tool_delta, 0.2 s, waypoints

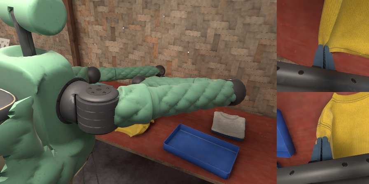R 36 738 1034, 15 99 -7, -87 16 46, 1. L 214 805 1364, 28 95 -15, -84 32 44, 2. Base. Camera 1644, 0 49 87, 100 0 0

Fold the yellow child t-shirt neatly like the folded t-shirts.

R500517494505500500499 L500506496503500500499 B500500500
